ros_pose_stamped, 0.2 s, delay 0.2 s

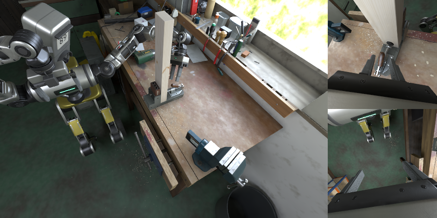R 279 23 1151, 0 0 -100, 0 100 0, 110. L 290 536 1020, 46 -44 -77, -89 -19 -42, 40. Camera 802 163 1632, -48 30 -83, 47 88 5
right_pose: {position: {x: 0.2788, y: 0.0232, z: 1.1514}, orientation: {x: 0.001, y: 1.000, z: 0.001, w: 0.000}}
right_gripper: {position: 0.1100}
left_pose: {position: {x: 0.2902, y: 0.5356, z: 1.0200}, orientation: {x: 0.692, y: -0.637, z: 0.339, w: 0.008}}
left_gripper: {position: 0.0400}

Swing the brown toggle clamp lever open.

right_pose: {position: {x: 0.2788, y: 0.0232, z: 1.1511}, orientation: {x: 0.001, y: 1.000, z: 0.001, w: 0.000}}
left_pose: {position: {x: 0.3090, y: 0.5187, z: 0.9887}, orientation: {x: 0.693, y: -0.637, z: 0.339, w: 0.008}}
